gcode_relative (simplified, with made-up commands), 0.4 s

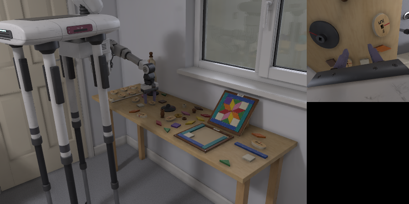R 533 -106 78, 1 2 -100, -96 28 -1, 59. Base. Camera -738 -1277 741, 69 62 -36, 66 -75 -4

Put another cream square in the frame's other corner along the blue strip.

G91 G1 X18.9 Y90.1 Z-29.5 A-1.1 B0.4 C-0.9 S58.6
